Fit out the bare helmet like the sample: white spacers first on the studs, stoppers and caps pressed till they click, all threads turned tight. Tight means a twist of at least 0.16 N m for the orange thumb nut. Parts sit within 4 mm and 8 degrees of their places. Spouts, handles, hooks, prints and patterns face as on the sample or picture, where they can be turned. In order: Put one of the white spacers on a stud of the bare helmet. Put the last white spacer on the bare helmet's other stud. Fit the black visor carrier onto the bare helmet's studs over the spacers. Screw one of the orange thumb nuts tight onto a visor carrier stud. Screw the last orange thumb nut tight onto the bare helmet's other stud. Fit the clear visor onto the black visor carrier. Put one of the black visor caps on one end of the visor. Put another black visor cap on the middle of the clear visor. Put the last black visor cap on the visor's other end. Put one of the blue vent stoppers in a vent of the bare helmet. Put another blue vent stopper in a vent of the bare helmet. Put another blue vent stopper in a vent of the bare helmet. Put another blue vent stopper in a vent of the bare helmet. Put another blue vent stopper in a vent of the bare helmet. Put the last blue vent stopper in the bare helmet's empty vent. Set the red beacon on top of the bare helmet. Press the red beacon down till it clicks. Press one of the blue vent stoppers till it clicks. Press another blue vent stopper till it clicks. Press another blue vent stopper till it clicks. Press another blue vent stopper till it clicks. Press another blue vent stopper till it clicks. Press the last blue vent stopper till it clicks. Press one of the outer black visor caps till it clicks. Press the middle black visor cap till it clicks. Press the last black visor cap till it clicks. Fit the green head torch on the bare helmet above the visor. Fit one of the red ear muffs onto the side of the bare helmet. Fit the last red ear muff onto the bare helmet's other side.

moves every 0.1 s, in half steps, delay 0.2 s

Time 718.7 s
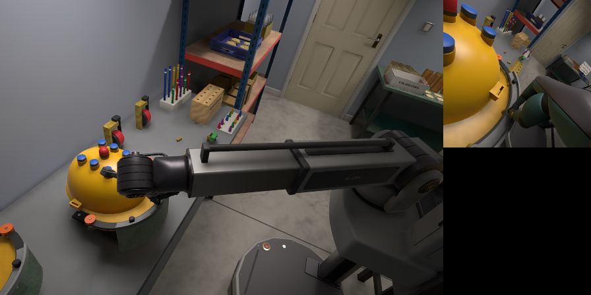C540 R482644356499600497539503592000t516541623i517554620m506537585r492530575l482531567e499593337

R499514503497500499500
R498516501r500500499
hold
R498516501
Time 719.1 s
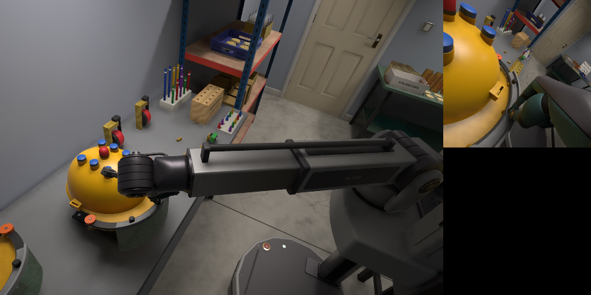C540 R482645356498600497539504592000t516541623i517554620m506536583r492530573l482531565e499593338

hold
hold
R498518501502500499500
R497520499505500497500
R497522499505500497500
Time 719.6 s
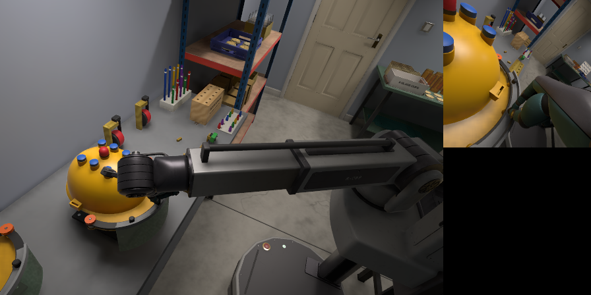C540 R482645356499600497539503592000t516541623i517554620m506536582r492530573l482531565e499594337

R497524499503500498500
R497526499503500498500
R498526501505500497500
R498528501504500495500
